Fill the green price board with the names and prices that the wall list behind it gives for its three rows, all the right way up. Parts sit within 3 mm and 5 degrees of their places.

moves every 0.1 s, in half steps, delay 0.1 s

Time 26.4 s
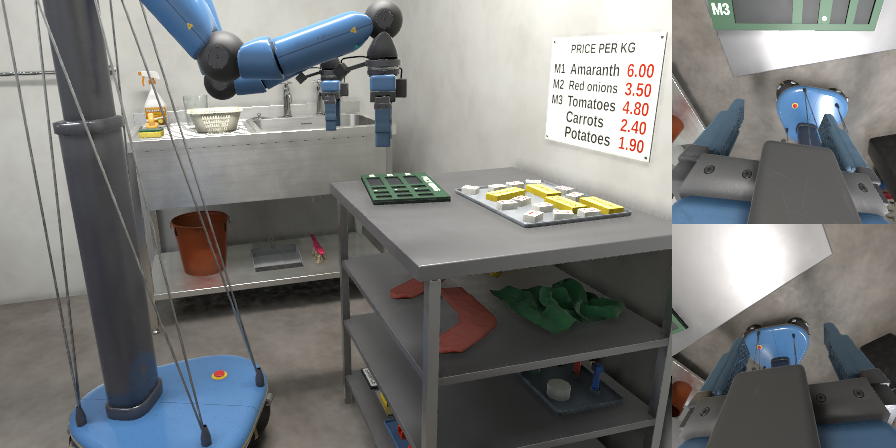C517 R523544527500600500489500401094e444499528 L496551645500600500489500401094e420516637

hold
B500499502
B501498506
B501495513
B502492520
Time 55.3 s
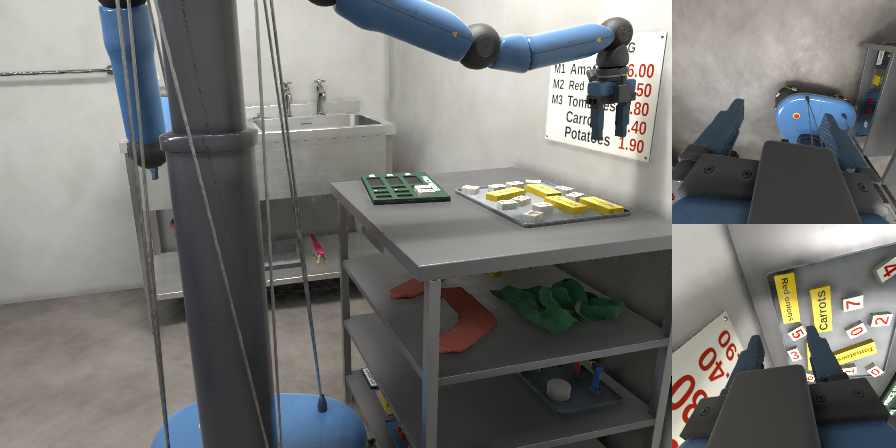C517 R661554576507600501403507477054e578499565 L373587652500600500600500495094e385551577

R500544500e500542500 L500546500e500542498
R500550500e500544500 L500552500e501542496
R500546500e500542500 L500544500e500540498
R500540500e500540500 L500538498e500540500
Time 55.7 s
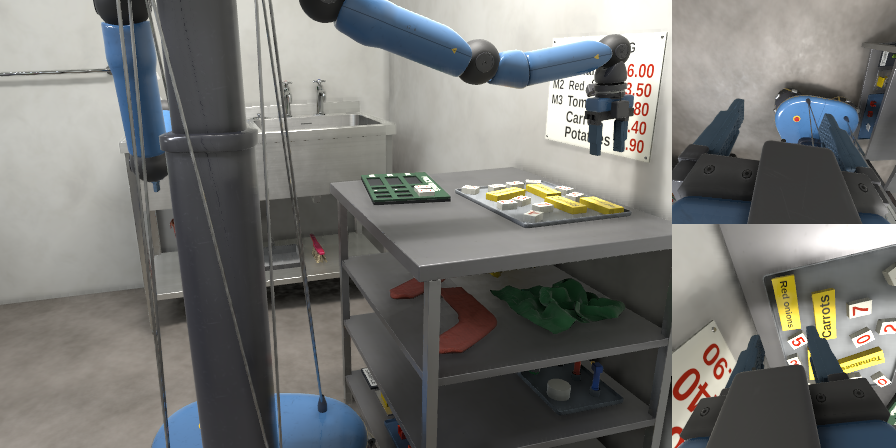C517 R661564576507600501403507477054e578508565 L373597652500600500600500495094e385560576

R500540500e500540500 L500540500e500540500
R500540500e500542500 L500542500e500540500
R500538500e500542500 L500540500e500540500
R500536500e500542500 L500538500e500540500
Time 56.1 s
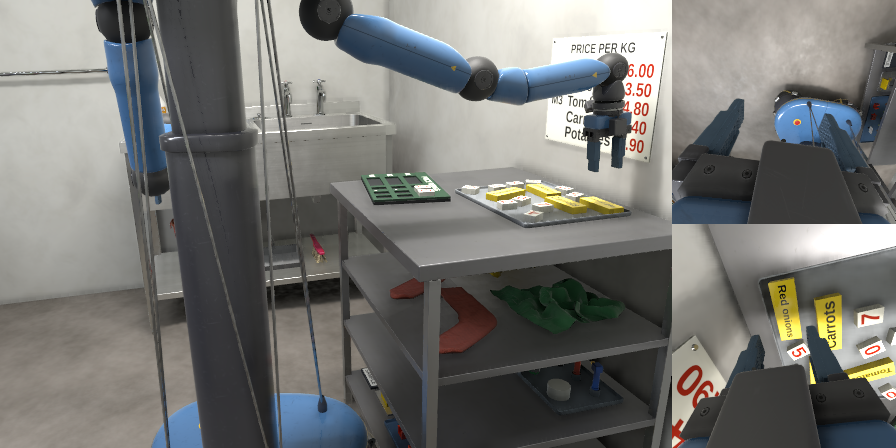C517 R661573576507600501403507477054e578517565 L373606652500600500600500495094e385569576

R500540500e500542500 L498540500e500540500
R500540500e500542500 L498538500e500540500
R500540500e500542500 L500538498e500540500
R500534500e500540500 L500534500e500540500
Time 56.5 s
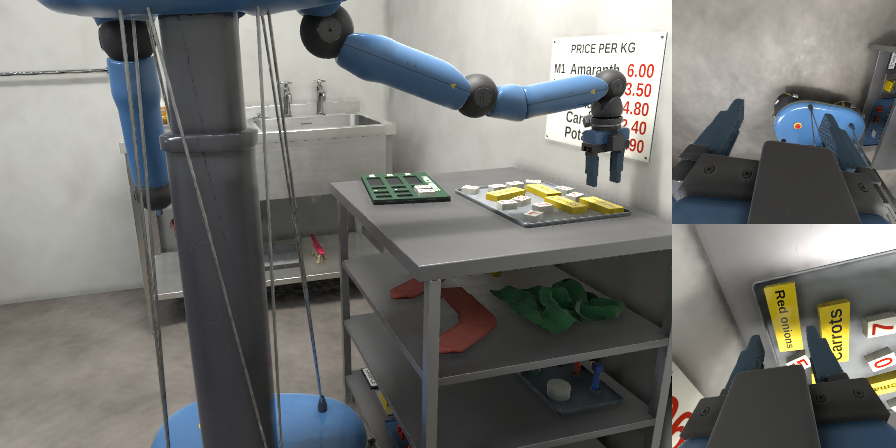C517 R661582576507600501403507477054e578526565 L373615652500600500600500495094e385578576

R500524500e500538500 L500526500e499538504
R500510500 L500512500
hold
hold
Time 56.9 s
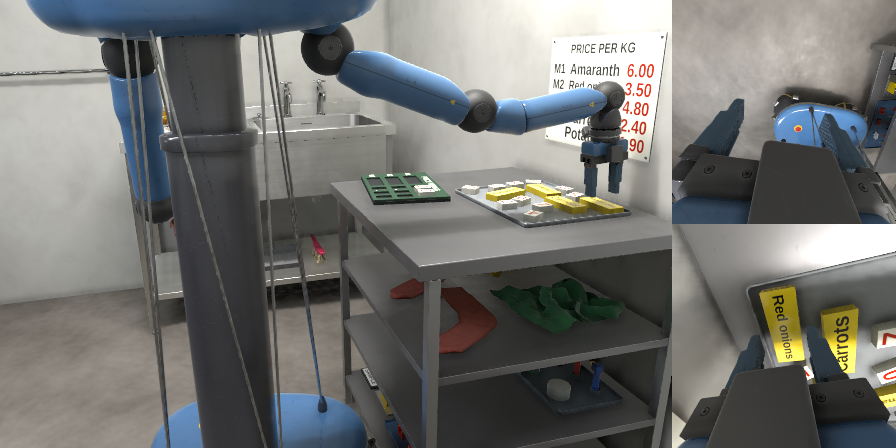C517 R661588576507600501403507477054e578533565 L373621652500600500600500495094e385586577

hold
hold
R500512498
R500520498
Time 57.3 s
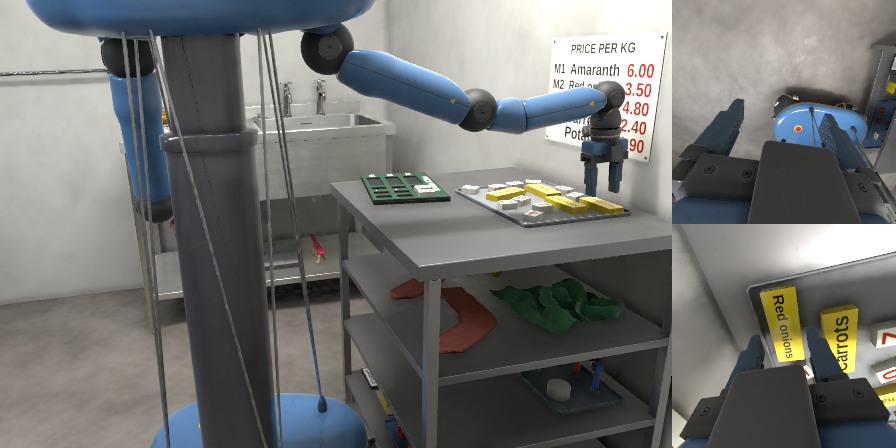C517 R661588576507600501403507477054e578533565 L373621652500600500600500495094e385585577

R500526498
R502526500
R500520500
R500512500500500500479
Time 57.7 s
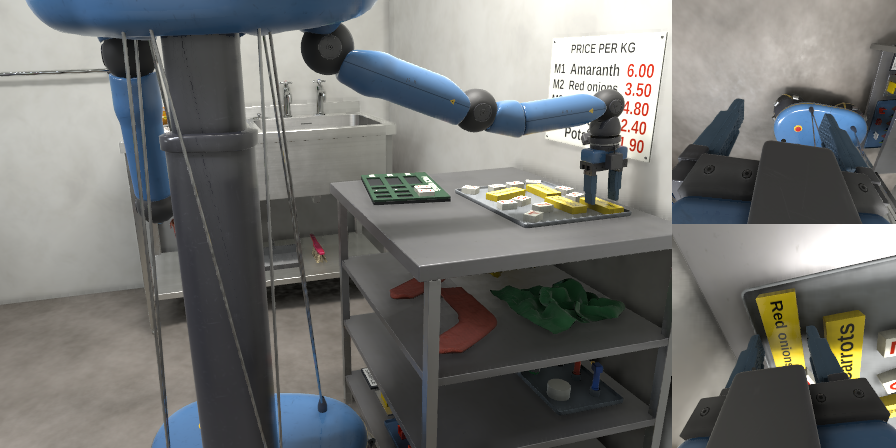C517 R661593576506600501403507477054e578533565 L373621652500600500600500495094e385585577

R500508500
hold
hold
hold
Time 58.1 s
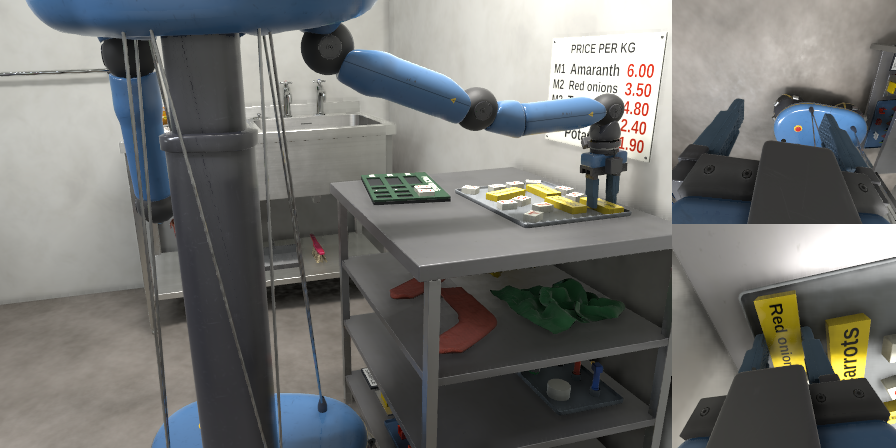C517 R661595576506600501403507477042e578532565 L373621652500600500600500495094e385585577

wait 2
R500498500 L500496500
R500488500e498492498 L500488500e500488500
R500472500e498478498 L500474500e500472500
R498460498e498466498 L500462500e500462500
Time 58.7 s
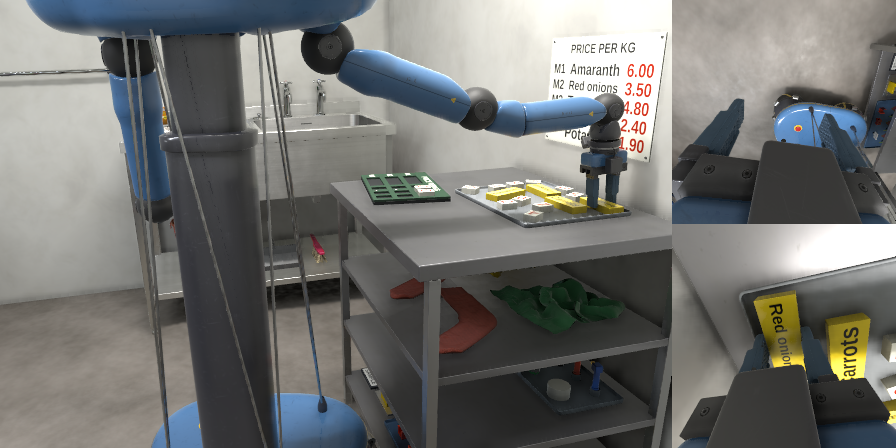C517 R661594576507600501403507477041e578532565 L373619652500600500600500495094e385585577

R498452498e498462498 L500452498e500458502
R500450500e500460500 L500450498e500458502
R500454500e500460500 L498456500e500460502
R500460500e500462500 L498462500e500460500
